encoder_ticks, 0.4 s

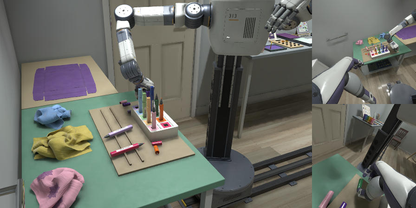R joints 45 90 -81 105 -72 88 62, 219 -467 854, -22 -17 -96, -68 73 2, 23, tips 15 20 124, 15 73 125, 6 44 74, -10 40 66, -21 39 59. L joints -34 133 60 113 145 -55 5, 401 79 1254, -31 -16 -94, -60 80 6, 96, tips 15 12 123, 21 -106 124, 4 -106 125, -13 -107 122, -28 -104 102. Torso joints 727. Base. Camera 1503 -284 1456, -89 -8 -45, -9 100 0
2564,3073,1132,3245,1225,3045,2749,23,15,20,124,15,73,125,6,44,74,-10,40,66,-21,39,59,1658,3567,2730,3331,3700,1422,2105,96,15,12,123,21,-106,124,4,-106,125,-13,-107,122,-28,-104,102,727,0,0,2048

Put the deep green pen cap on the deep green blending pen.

2552,3075,1133,3169,1340,3032,2840,17,15,24,124,15,68,125,6,44,74,-10,40,66,-22,39,60,1658,3566,2730,3332,3700,1422,2105,96,15,12,123,21,-106,124,4,-106,125,-13,-107,122,-28,-104,102,727,0,0,2048
